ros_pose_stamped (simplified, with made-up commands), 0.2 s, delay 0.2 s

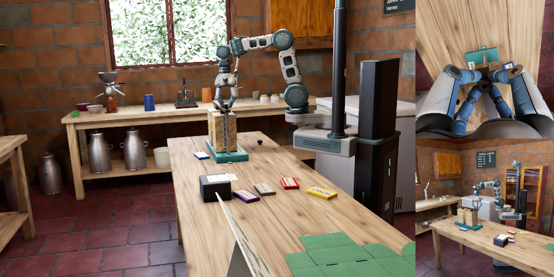R 476 293 300, 0 0 -100, 100 -2 0, 24, tips 0 -22 156, 21 0 155, 0 22 156, -22 0 156. Base. Camera -838 1658 567, 71 -66 -22, -69 -72 -5
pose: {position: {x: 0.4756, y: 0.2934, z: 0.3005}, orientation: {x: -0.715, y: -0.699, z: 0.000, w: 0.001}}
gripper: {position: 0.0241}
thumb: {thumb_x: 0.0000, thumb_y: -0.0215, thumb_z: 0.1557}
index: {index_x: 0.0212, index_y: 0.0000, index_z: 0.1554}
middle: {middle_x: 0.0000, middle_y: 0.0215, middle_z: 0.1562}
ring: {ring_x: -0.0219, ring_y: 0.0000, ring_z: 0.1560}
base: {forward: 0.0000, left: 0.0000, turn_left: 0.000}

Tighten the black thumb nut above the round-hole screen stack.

pose: {position: {x: 0.4763, y: 0.2924, z: 0.3023}, orientation: {x: -0.949, y: -0.315, z: 0.001, w: 0.001}}
gripper: {position: 0.0093}
thumb: {thumb_x: 0.0000, thumb_y: -0.0082, thumb_z: 0.1493}
index: {index_x: 0.0006, index_y: 0.0000, index_z: 0.1450}
middle: {middle_x: 0.0000, middle_y: -0.0011, middle_z: 0.1439}
ring: {ring_x: 0.0003, ring_y: 0.0000, ring_z: 0.1443}
